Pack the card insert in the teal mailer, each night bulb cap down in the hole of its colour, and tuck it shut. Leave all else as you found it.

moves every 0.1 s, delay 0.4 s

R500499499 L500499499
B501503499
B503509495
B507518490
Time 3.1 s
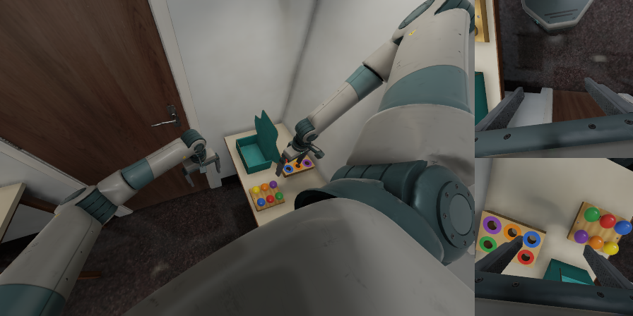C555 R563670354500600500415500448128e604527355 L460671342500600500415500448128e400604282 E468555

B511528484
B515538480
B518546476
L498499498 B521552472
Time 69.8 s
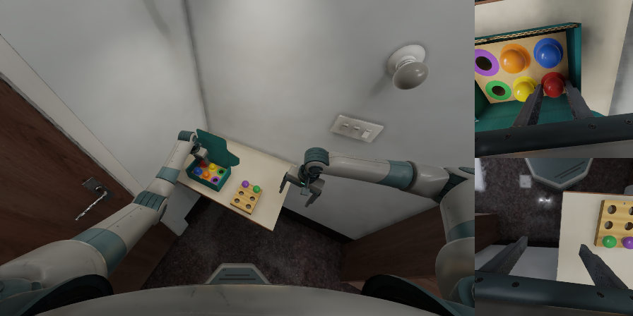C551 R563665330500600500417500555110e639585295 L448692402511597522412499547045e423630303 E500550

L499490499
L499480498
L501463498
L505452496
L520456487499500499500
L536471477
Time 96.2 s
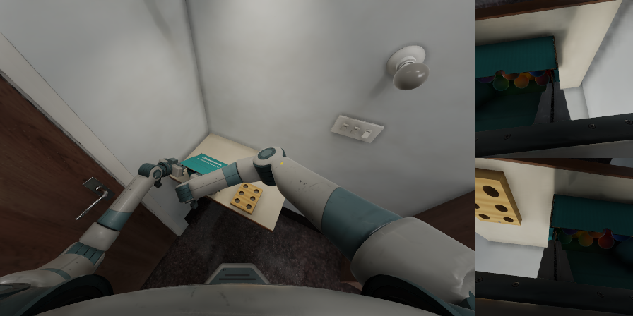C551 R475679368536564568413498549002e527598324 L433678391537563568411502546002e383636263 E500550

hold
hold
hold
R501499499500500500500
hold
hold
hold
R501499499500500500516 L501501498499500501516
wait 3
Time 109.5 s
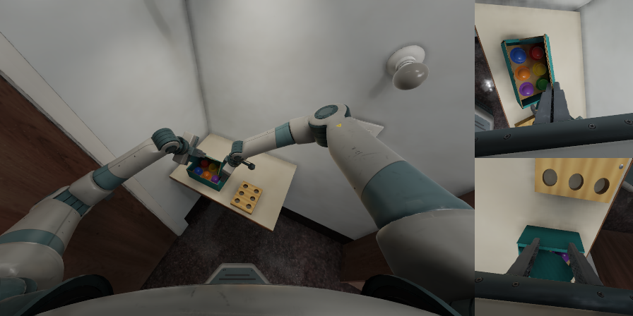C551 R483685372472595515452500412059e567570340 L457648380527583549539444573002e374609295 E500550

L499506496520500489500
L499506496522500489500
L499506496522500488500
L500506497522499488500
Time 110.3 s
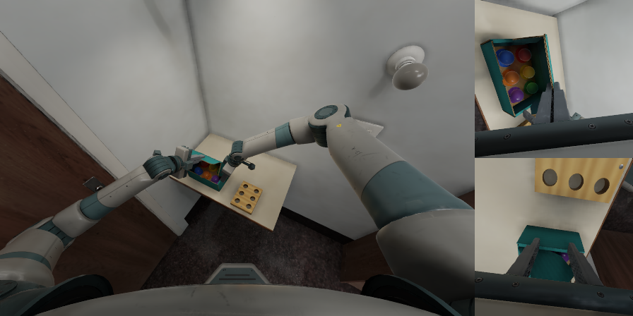C551 R483685372472595515452500412059e567570340 L456650378540555573526417549002e367621269 E500550

L501507499521499489500
L501507499521499489500
L502507500520499489500
L502507500520499489500
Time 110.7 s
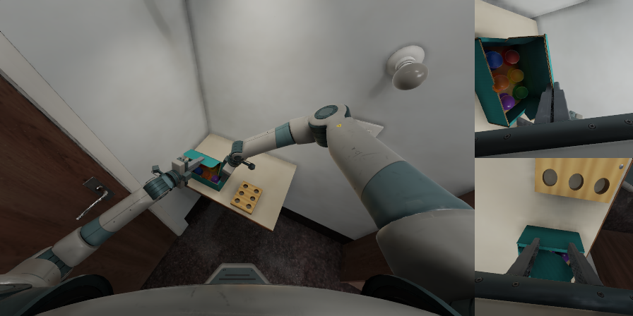C551 R483685372472595515452500412059e567570340 L455653377546529584514404525002e373632252 E500550

L502507501520499489500
L502507501520499489500
L502507502520499489500
L503506502519499489500
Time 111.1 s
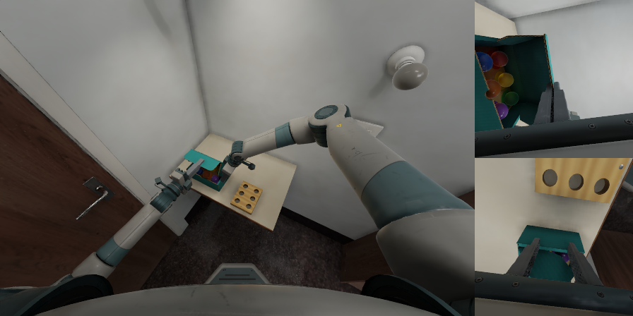C551 R483685372472595515453500412059e567570340 L455655377548501587500400500002e390644240 E500550

L503505502515499491500
L503503501511498493500
L502501501506498496500
hold
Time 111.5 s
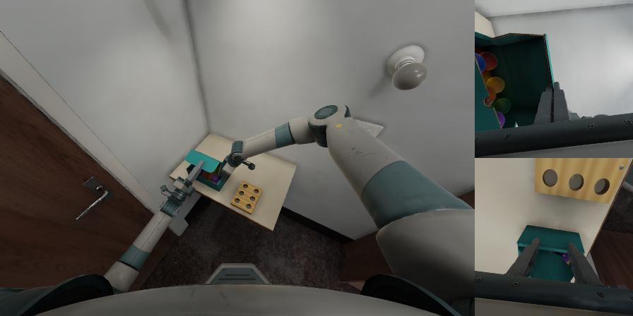C551 R483685372472595515453500412059e567570340 L455658377547473584487404476002e407652242 E500550

hold
hold
L503507502495499503540
L504515504489499506540
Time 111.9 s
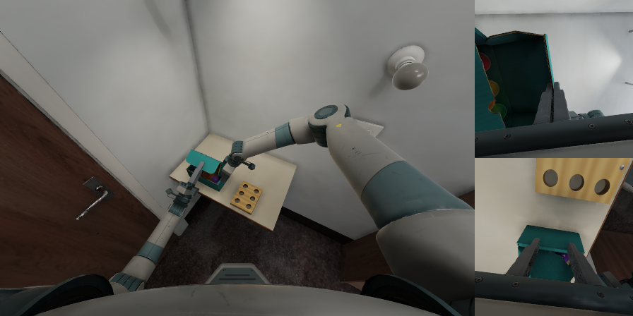C551 R483685372472595515453500412059e567570340 L455659377544459580480409464002e414653246 E500550

L504521504483499509540
L502520503480499510513
L501516501479500511500
L499513499478500512500
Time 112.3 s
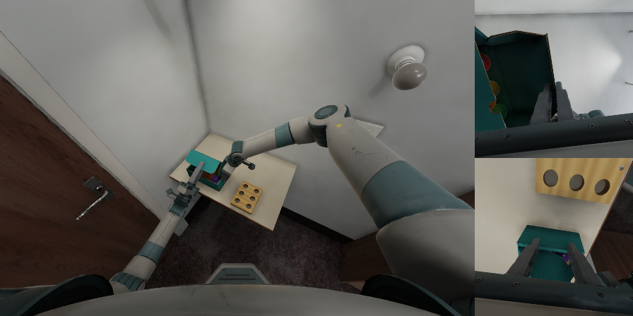C551 R483685372472595515453500412059e567570340 L456660378545462581482408466026e414653246 E500550

L499510498478500512500
L498509497478500512500
L498510496478500512500
L497511495478501512500
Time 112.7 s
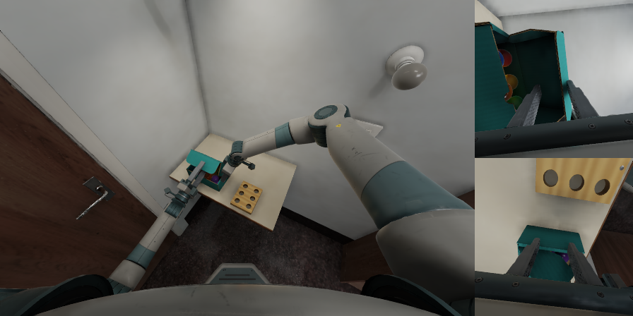C551 R483685373472595515453500412059e566570340 L456666379547486587493401488054e406651242 E500550

L497513494478501512500e450465534
L496514492478501512500
L495515491477500513500
L495515490477500513500
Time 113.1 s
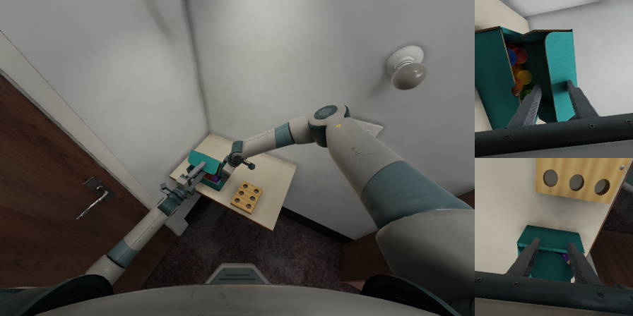C551 R483685373472595515453500412059e567571340 L455669377546518587508402516054e385641245 E500550

L494516489477500512500
L494518488478501512500
L493520488477501512500
L493521488477501513500
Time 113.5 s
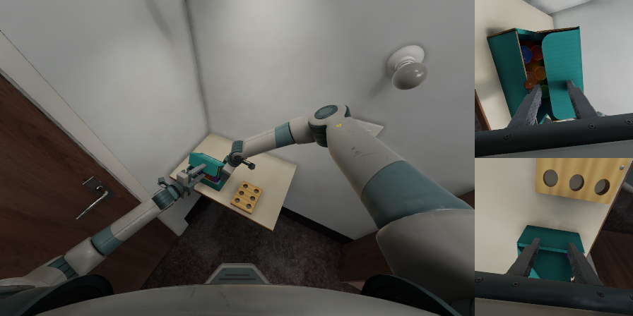C551 R483685373472595515453500412059e567570340 L454673374542545579521410539054e372630257 E500550

L493522487479500512500
L494522488482500510500
L496516492488500507500
L499508497
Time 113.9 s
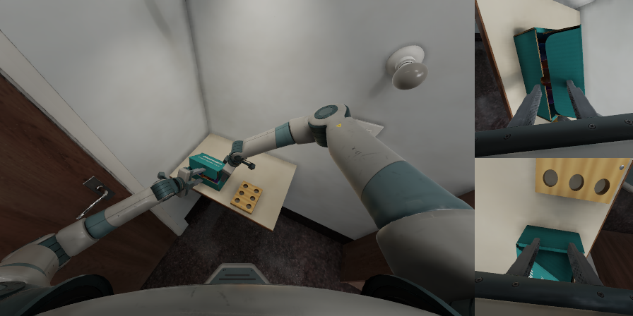C551 R483685373472595515453500412059e567570340 L451679370535568565532427560054e367621269 E500550

hold
hold
hold
L501501501499500500500
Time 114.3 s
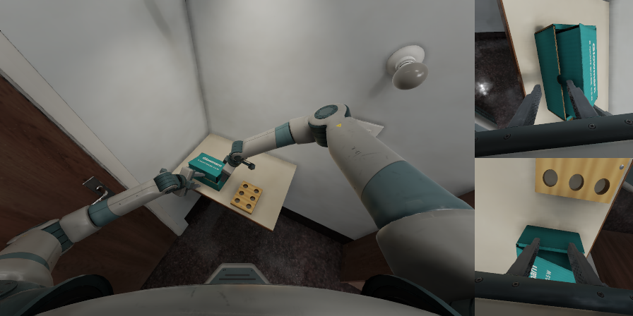C551 R483685372472595516452500412059e567570340 L449685366529579553538439570054e367618274 E500550

R503505497499500499513 L501500500
R506496495e501493501 L497494496
R508487494500500498500 L491486493501501500500
R506483493503498493500e495485503 L478479501503503501500
R501482494507497487500e482488503 L467478512506505502500
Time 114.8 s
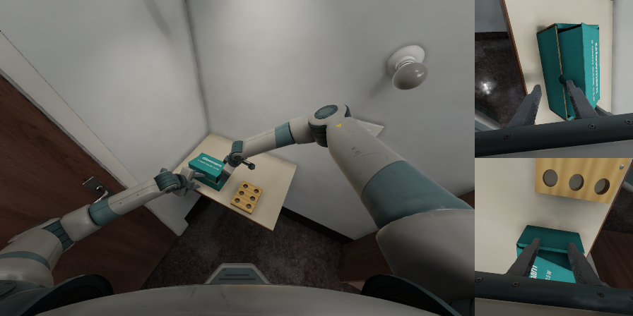C551 R483685372472595516452500412059e567570340 L449685366528580552538440571054e367618275 E500550

R497488494509496482500e467494502 L459479526507507502500
R494491497510496479500e455491501 L456482534508508503500
R494492498510495479500e448494500 L457484541508508503500
R494493498511495479500e451502497 L464486544507507503500
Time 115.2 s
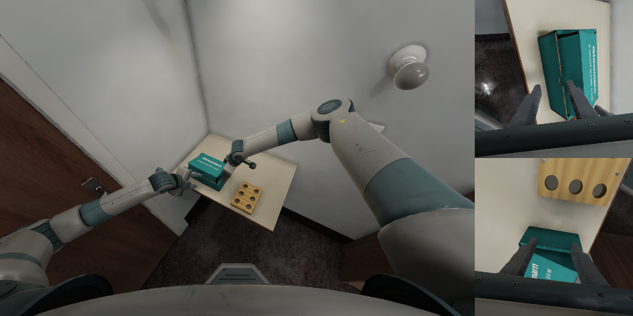C551 R485681370476596517453504412072e567566339 L445681364529580553540440569054e363615272 E500550

R495492498511495479500e454510494 L482491547505505502500
R494492498510496479500e458518491 L500496548
R494494499509496482500e463520491 L513503538
R494497501507497485500e469524490 L515506525
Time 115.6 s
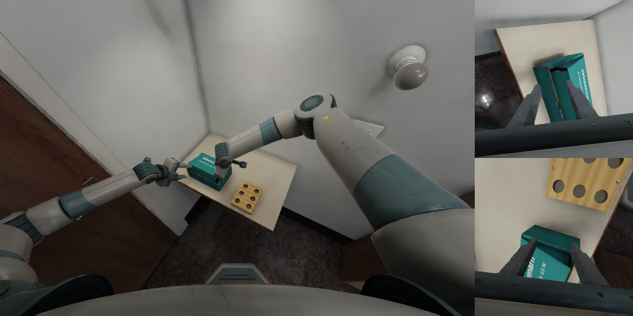C551 R483678369500596529463527411072e551563340 L429675378532575557549435558054e356603275 E500550

R494502503505498491500e478520492 L512508510
R495506504503499495500e485516493 L509508502
R497509502e493517494 L506508498
R499509501e498517495 L503507499
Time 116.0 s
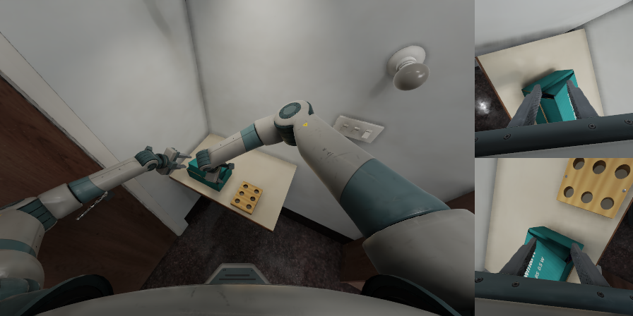C551 R480676369519590539475543413072e539569337 L430675392533574558551434556054e362603284 E500550

R500509501e502517496 L502508499
R501509500e503518496 L502510499
R501509500e502514497
hold
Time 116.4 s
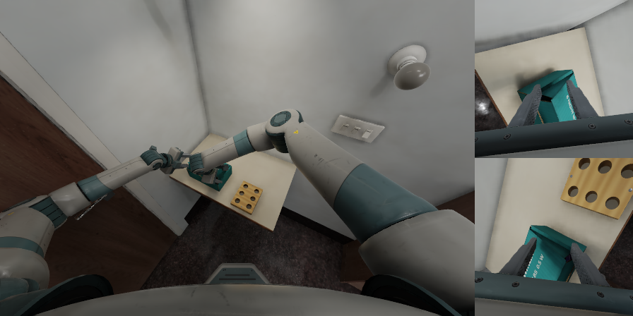C551 R479679371523588541478546414072e536575336 L432678394532574559551434556053e364605286 E500550

hold
hold
hold
hold
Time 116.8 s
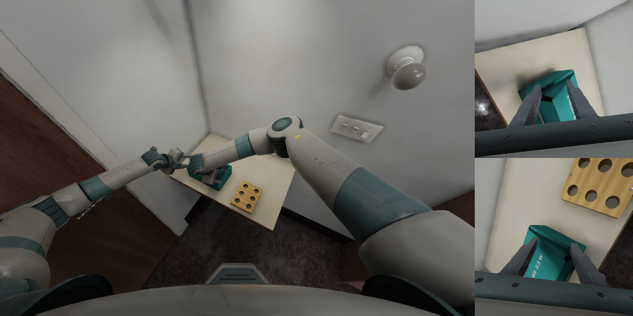C550 R478679372523588541478546414071e536577336 L431678395532574559551434555052e364606287 E500550

R502499499 L501499498
R504490496 L500490496
R510479485 L499483488496497499500
R518467472 L499479479491494499500
R524460462 L503481470486490500500
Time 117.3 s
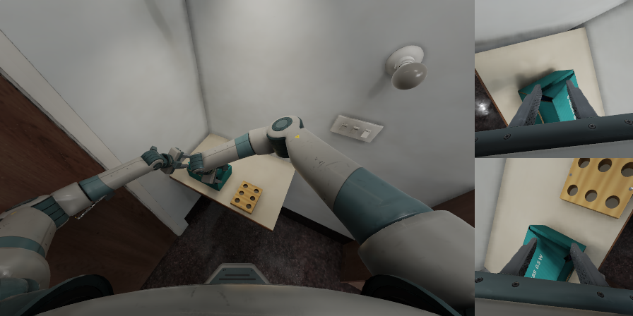C550 R478679372523588541478545414071e536577337 L431678395532574559551434556052e364606287 E500550

R525459459e524472509 L510488467483489500500
R522467466e517477506 L522497470484491502500
R516476475e511483504 L532503475486495504500
R510487486e506491502 L537508479489499505500
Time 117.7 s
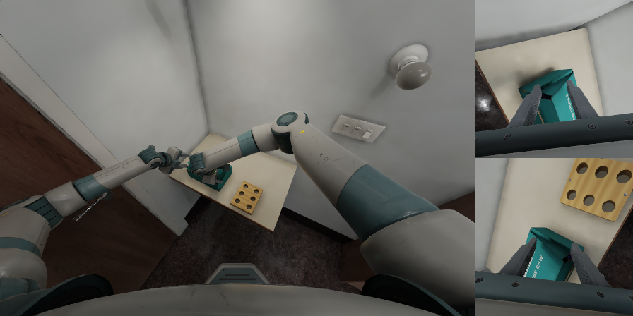C551 R482672365523588541478546414072e544571337 L431673389530578555548437562054e362602284 E500550

L533511482491500505500
L522514486
L510516490
L502513494
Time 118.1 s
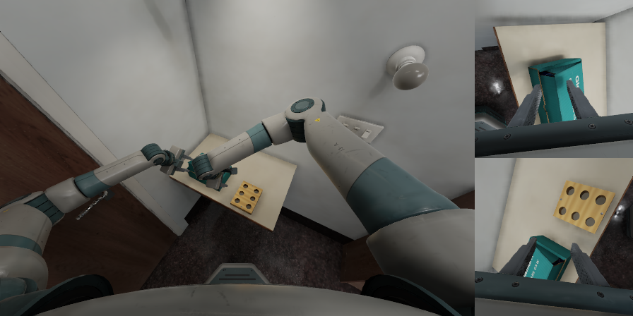C551 R488662356522588542478546414072e548565340 L437672381524586544542449575054e364603288 E500550

R500499498
hold
L501501499499500500500
hold
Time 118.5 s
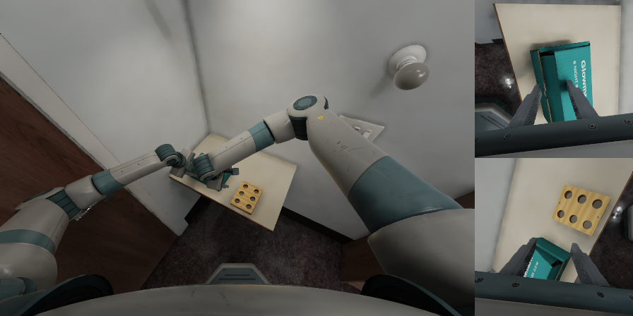C551 R489661354523588541478546414072e548564340 L445676376521590538544457579054e369606292 E500550

hold
hold
hold
L501501499
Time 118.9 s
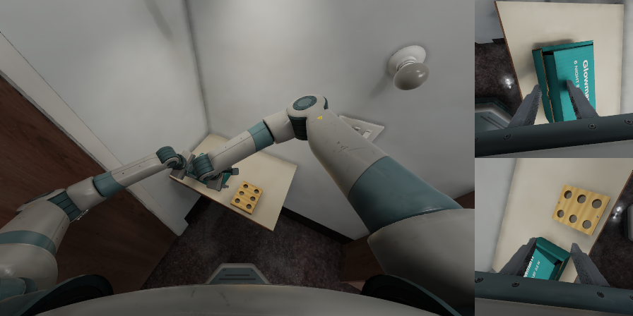C551 R489661354523588541478546414072e549564340 L445678375521590537544457579054e370607292 E500550

L501504498
L501506498
L501508497
L500508497
L500508497
L500507498
L500509498
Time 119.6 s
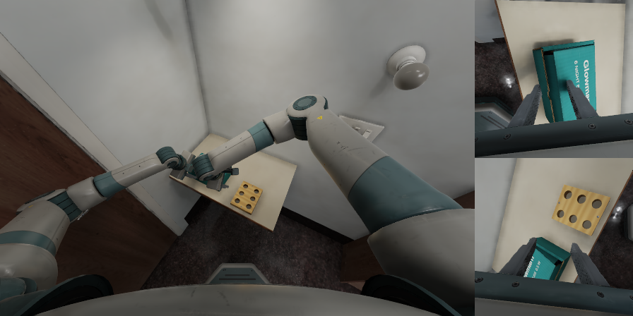C551 R489661354523588541478546414072e549564340 L445679375521590537544457579054e370608291 E500550

L500510498
L500511498
L501511499
L501512499
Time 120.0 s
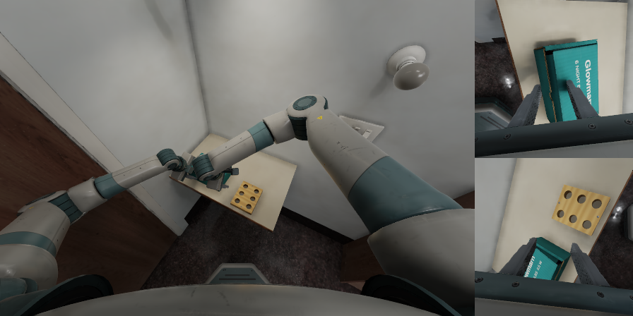C551 R489661354523588541478546414072e549564340 L444681375521590538544457579054e370608291 E500550

L501513499
L501512499
L501513499
L501515499
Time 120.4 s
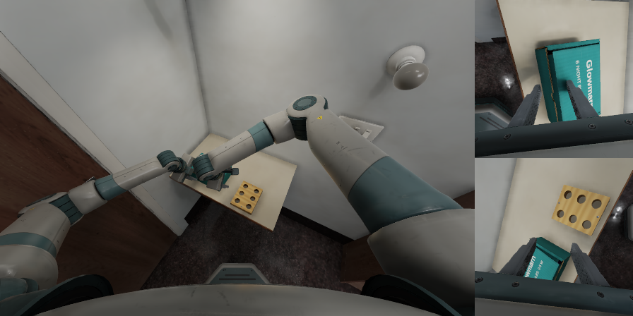C551 R489661354523588541478546414072e549564341 L444683375521590538544456579054e370609290 E500550

L501515499
L501514499
L501515499
L501517499
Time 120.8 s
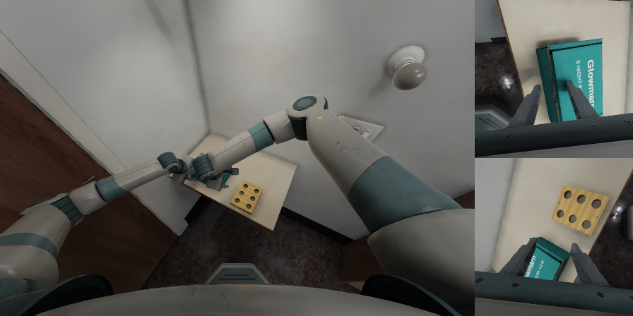C551 R489661354523588541478546414072e549564341 L444685375521590539543456578054e370610290 E500550

L501519499
L501521499
L501522499
hold
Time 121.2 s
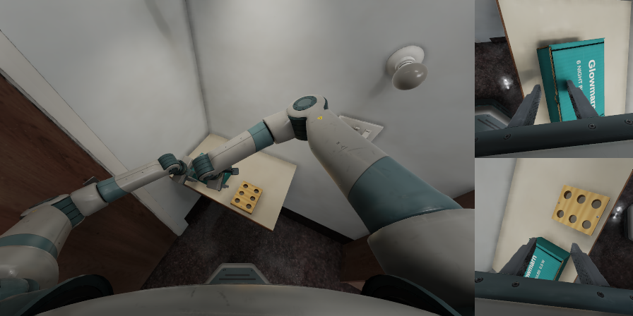C551 R489661354523588541478546414072e548564341 L444686375522589539543455578054e371611290 E500550

L501500501499500500500
hold
R501500501 L501499501
hold
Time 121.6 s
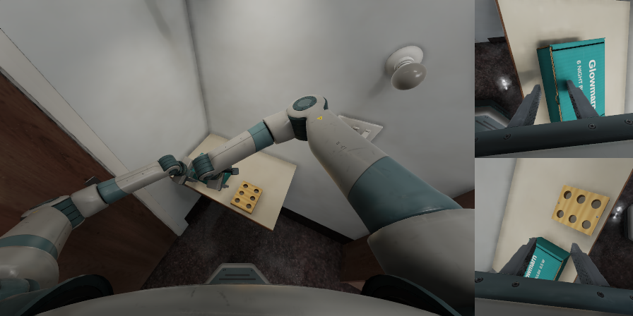C550 R489661355523588542478546414072e548564342 L444687376523588541543453577054e371612290 E500550

hold
hold
L498489494
L496477491
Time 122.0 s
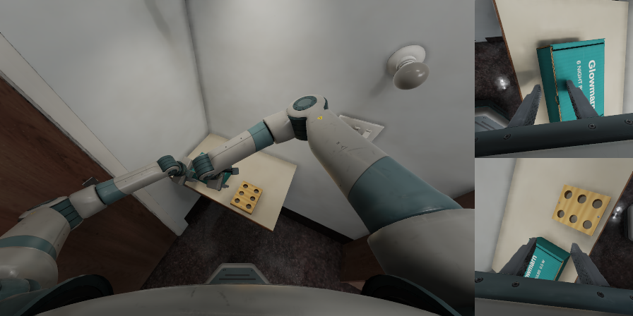C551 R489661354523588541478546414072e549564340 L444687375524588541542453577054e370611287 E500550

L491461485
L488452479
L485447475
L485448475
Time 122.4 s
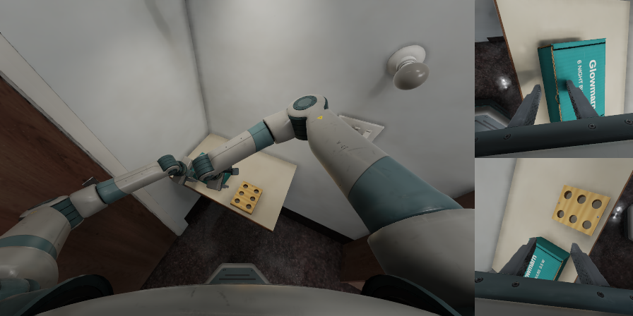C551 R489661354523588541478546414072e549564340 L444687374523589540543454578054e370611288 E500550

L487457478
L491468484
L496481491
hold
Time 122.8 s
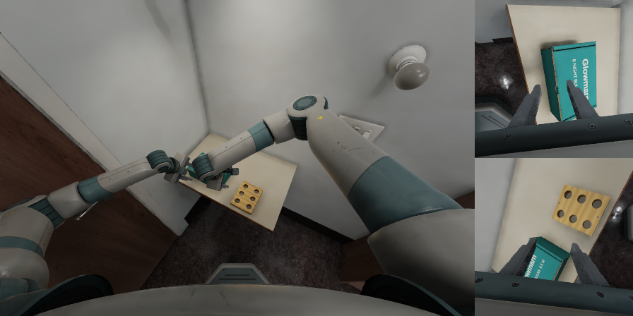C551 R489661354523588541478546414072e549564340 L440672368523589540543454578054e362603285 E500550

hold
hold
hold
hold
